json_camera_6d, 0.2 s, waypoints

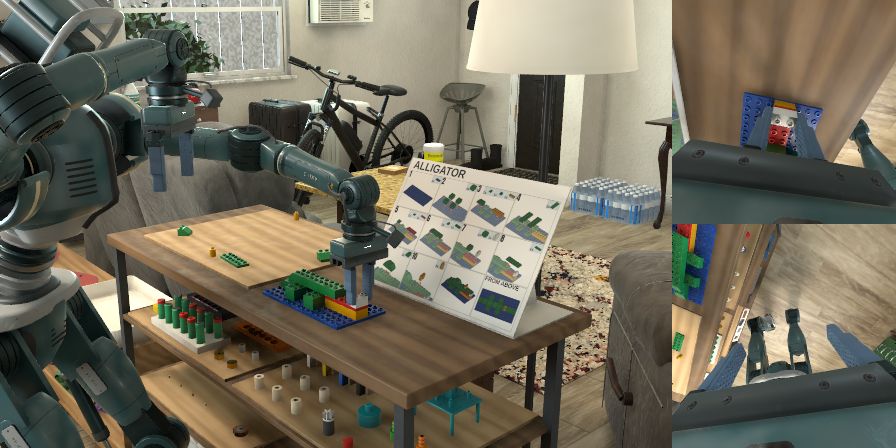R -272 -80 1268, 1 96 27, -18 27 -95, 110. L 46 141 1481, 1 96 27, -78 18 -60, 31. Base. Camera 590, -1 -96 -27
{"right": {"position": [-0.272, -0.080, 1.268], "rotation": [0.983, 0.036, -0.177, -0.181, 0.270, -0.946], "gripper": 0.110}, "left": {"position": [0.046, 0.141, 1.481], "rotation": [0.629, 0.204, -0.750, -0.777, 0.178, -0.604], "gripper": 0.031}, "base": [0.000, 0.000, 0.000]}

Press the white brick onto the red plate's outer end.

{"right": {"position": [-0.271, -0.080, 1.268], "rotation": [0.983, 0.037, -0.177, -0.180, 0.269, -0.946], "gripper": 0.110}, "left": {"position": [0.046, 0.141, 1.481], "rotation": [0.629, 0.204, -0.750, -0.777, 0.178, -0.604], "gripper": 0.046}, "base": [0.000, 0.000, 0.000]}
